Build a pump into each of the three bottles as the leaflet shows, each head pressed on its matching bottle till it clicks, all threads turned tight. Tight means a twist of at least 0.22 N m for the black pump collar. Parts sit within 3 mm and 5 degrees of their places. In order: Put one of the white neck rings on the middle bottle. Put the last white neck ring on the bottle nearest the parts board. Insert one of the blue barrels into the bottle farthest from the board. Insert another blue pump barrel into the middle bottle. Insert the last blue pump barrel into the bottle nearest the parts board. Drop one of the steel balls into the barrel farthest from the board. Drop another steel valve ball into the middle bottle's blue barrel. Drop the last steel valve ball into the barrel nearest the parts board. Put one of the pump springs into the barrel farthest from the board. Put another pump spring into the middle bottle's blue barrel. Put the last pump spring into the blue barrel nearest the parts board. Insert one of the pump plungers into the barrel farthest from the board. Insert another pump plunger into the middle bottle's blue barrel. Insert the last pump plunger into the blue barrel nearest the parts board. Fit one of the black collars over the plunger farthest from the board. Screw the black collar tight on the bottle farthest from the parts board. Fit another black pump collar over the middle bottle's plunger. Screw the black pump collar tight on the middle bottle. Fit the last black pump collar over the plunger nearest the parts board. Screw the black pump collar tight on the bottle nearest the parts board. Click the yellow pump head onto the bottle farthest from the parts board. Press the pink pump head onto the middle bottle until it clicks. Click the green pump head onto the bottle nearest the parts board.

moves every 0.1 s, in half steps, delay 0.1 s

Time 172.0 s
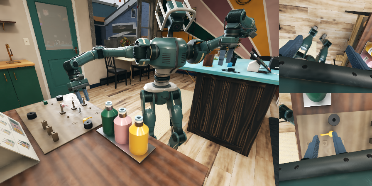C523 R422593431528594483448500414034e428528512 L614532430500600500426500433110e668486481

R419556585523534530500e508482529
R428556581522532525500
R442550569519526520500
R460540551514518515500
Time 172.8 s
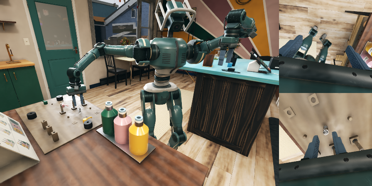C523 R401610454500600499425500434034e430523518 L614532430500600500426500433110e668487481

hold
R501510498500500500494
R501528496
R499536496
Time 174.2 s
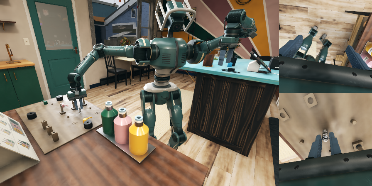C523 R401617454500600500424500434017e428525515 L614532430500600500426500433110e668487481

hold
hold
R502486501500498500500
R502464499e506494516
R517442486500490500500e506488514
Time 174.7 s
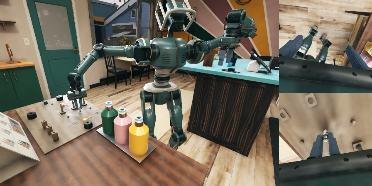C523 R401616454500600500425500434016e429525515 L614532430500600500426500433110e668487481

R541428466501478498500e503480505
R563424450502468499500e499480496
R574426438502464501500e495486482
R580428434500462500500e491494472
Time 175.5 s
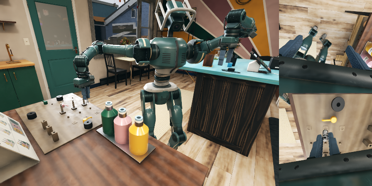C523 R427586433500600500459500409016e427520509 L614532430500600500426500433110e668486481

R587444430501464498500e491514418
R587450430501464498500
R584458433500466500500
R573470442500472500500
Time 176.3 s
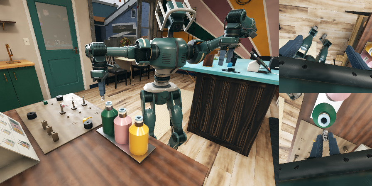C523 R457569409500600500502500400016e426523478 L614532430500600500426500433110e668487481

hold
hold
R515504500
R529506500
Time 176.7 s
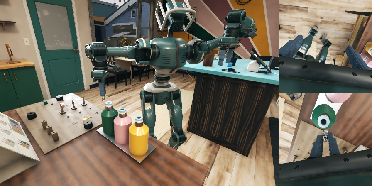C523 R457569409501600500502500400016e426523478 L614532430500600500426500433110e668487481

R531508501
R523508500
R513510500
R504514499
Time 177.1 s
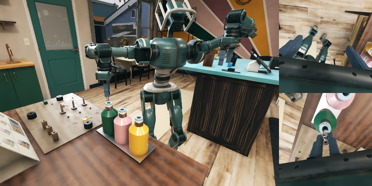C523 R463571409500600500502500400016e426523476 L614532430500600500426500433110e668487481

R500520500
R500526500
R499528502
R500526500
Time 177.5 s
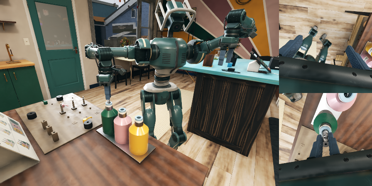C523 R464575409501600500502500400016e426523475 L614532430500600500426500433110e668487481

R498520499
R500514500
hold
hold
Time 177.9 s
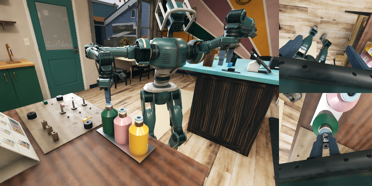C523 R464580409501600500502500400016e426523476 L614532430500600500426500433110e668487481

hold
R500500500500500500516
hold
hold
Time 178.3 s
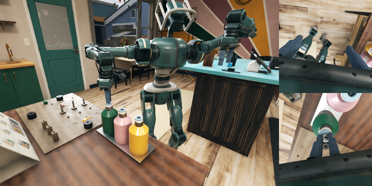C523 R464580409501600500502500400020e426523476 L614532430500600500426500433110e668487481

hold
hold
hold
R496490501500502500500
R489470503500506500500
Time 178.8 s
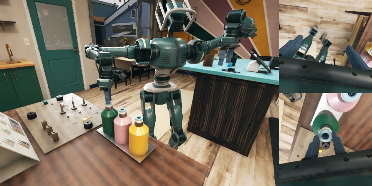C523 R464580409501600500502500400032e426523476 L614532430500600500426500433110e668487481

R465462513500516500500
R429470527502526501500
R402484544502534501500e491496574
R394496554500538500500e495496588
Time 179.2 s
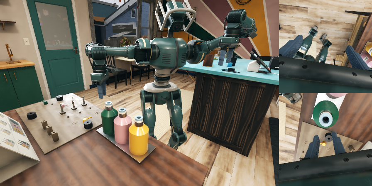C523 R453573413500600500487500401032e425522482 L614532430500600500426500433110e668487481

R396506563499538502500e499494587
R401512569499538502500e506492587
R407518575500538500500e511490584
R409522584502538501500e515496584
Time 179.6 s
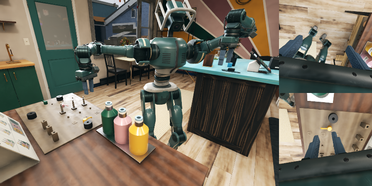C523 R431575427500600500460500409032e425521501 L614532430500600500426500433110e668486481

R416524588499538502500
R424530590499540502500
R430534596501540502500
R438536598500538500500e530504569
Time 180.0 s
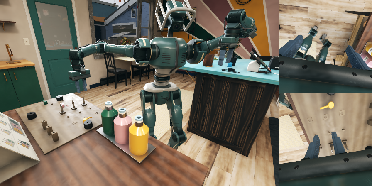C523 R414581446500600500435500424032e430520518 L614532430500600500426500433110e668486481

R445542603500538500500e532512568
R454546601500538500500
R461550599502536501500
R467552592501534502500
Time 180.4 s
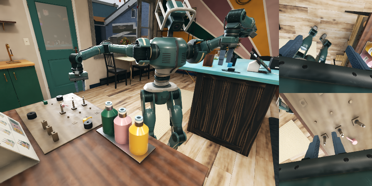C523 R402591468501600500416500446032e437521532 L614532430500600500426500433110e668486481

R476548574499530502500
R486538554500522500500e517496522
R493524531500512500500e503484503
R496508513
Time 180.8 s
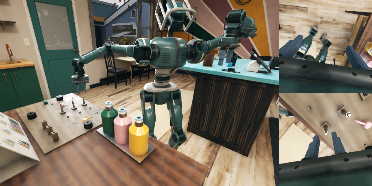C523 R398601482500600500407500463032e442522540 L614532430500600500426500433110e668486481

hold
hold
hold
R501522498500500500494e493494490
R499546498e487492481
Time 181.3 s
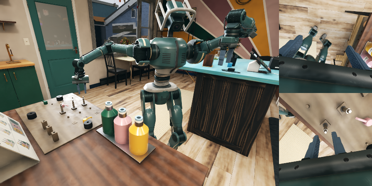C523 R398601483500600500407500464032e442521540 L614532430500600500426500433110e668486481

R498556499e485494479
R498552499e484494477
R499542502e484496477
R500530500e489496482
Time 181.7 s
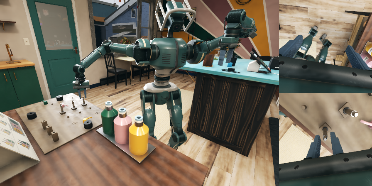C523 R398612483500600500407500464026e439519535 L614532430500600500426500433110e668487481

R500516500
hold
R500500500
hold
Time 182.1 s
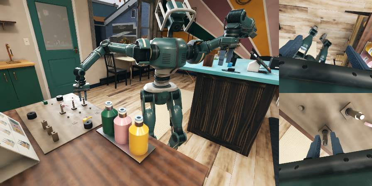C523 R398616483500600500407500464026e437519533 L614532430500600500426500433110e668487481

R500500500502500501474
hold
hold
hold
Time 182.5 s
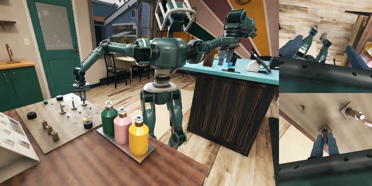C523 R398616483500600501407500464012e437519533 L614532430500600500426500433110e668487481

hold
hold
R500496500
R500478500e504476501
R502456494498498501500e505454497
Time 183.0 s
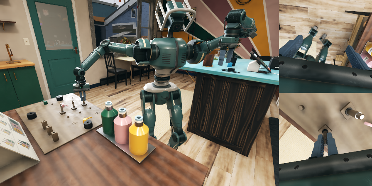C523 R398615483500600501407500464011e437519533 L614532430500600500426500433110e668487481

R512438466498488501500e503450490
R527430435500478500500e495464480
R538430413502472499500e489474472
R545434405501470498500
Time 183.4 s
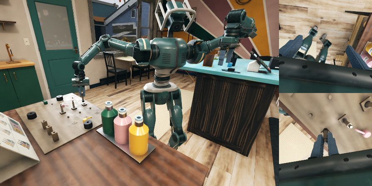C523 R402602474499600500411499454012e437509531 L614532430500600500426500433110e668487481

R550440402501470498500
R554442401500470500500
R558446402500470500500e479500450
R560448403500468500500e478508448
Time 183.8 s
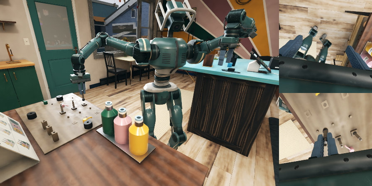C523 R412588453499600500424500435011e434505522 L614532430500600500426500433110e668486481

R564450404501468498500e478510441
R567452405501470498500e478512433
R571454406498470499500e480518425
R573458409500470500500e482524420
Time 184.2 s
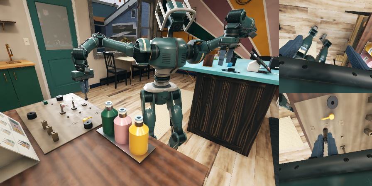C523 R426577432500600500441500419011e429507509 L614532430500600500426500433110e668486481

R576460410501470498500e485532408
R580462413501470498500e491538402
R586466415500468500500
R587468415500468500500
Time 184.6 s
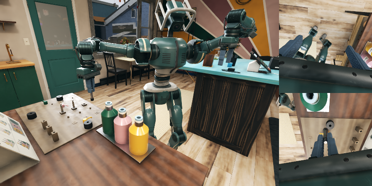C523 R443568413500600501461501408011e425514490 L614532430500600500426500433110e668486481

R591474418501470498500
R593478423499470498500
R597482424498470499500
R601488425500470500500
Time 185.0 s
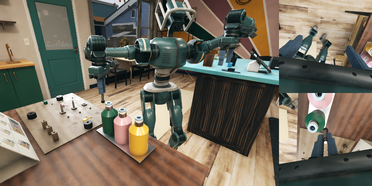C523 R462562395500600500484500401011e429525465 L614532430500600500426500433110e668486481

R602496430500470500500e564528396
R605504433500470500500e569518408
R599514441498472499500e566514424
R589524451498474499500e559508440
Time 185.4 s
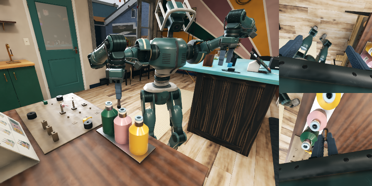C523 R485561380500600501506501400011e443531442 L614532430500600500426500433110e668487481

R565526465498480499500e543506460
R542524479498486499500e528508477
R522514490e514506489
hold
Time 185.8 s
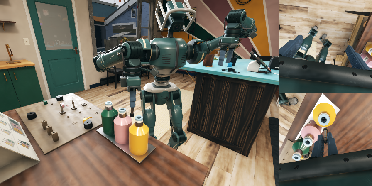C523 R497566374500600500519500402011e453533432 L614532430500600500426500433110e668487481

hold
hold
R512504503
R526508505
R527508506
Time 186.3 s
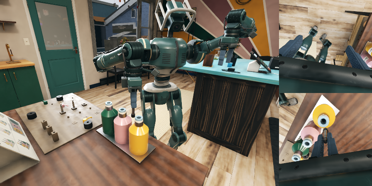C523 R498567374500600500519500402011e453534431 L614532430500600500426500433110e668487481

R519508506
R510510503
R504514501
R502524501502500499500
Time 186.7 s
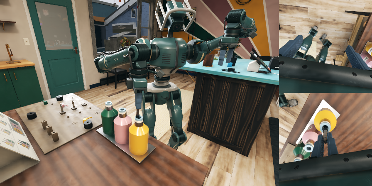C523 R503568375500600499519499402011e455535430 L614532430500600500426500433110e668487481

R498534499
R496536499
R494534498
R494530498
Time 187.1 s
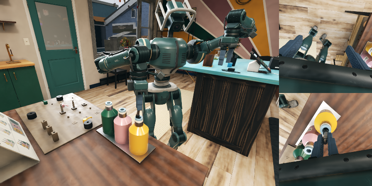C523 R504570375501600499519499402012e455536431 L614532430500600500426500433110e668487481

hold
hold
R490500497
R485478495
R473472494
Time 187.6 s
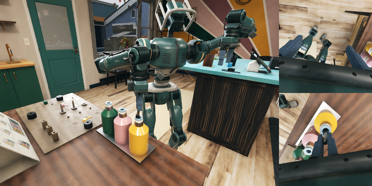C523 R503570375501600500519500402011e455536431 L614532430500600500426500433110e668487481

R468480495
R478494496
R490500497
hold
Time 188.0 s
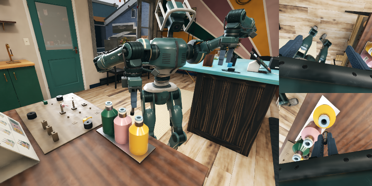C523 R498566374500600500519500402011e453534431 L614532430500600500426500433110e668487481

hold
R516502503501500490500
R530506505504500480500
R529508507504500480500
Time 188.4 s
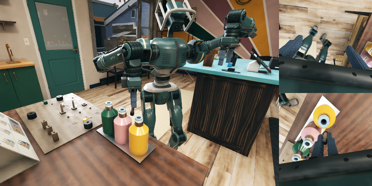C523 R499567374503600501519500402011e453534432 L614532430500600500426500433110e668487481

R524506505503500484500
R512506503501500490500
hold
R500504500
